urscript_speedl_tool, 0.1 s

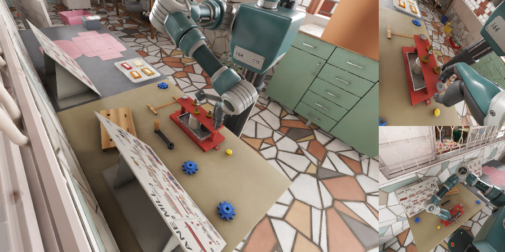R 157 466 498, -1 100 0, 10 0 100, 36, tips 15 21 124, 23 72 126, 6 72 125, -10 40 66, -22 39 59. Base. Camera 592, 8 71 70, 99 -11 0

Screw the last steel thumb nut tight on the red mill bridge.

speedl(in_tool([0.007, 0.001, 0.002, 0.02, 0.03, -2.16]), a=5)
rq_move(158)
set_thumb([0.000, 0.000, 0.000])
set_index([0.000, 0.000, 0.000])
set_middle([0.000, 0.000, 0.000])
set_ring([0.000, 0.000, 0.000])
set_little([0.000, 0.000, 0.000])
set_base([0.000, 0.000, 0.00])
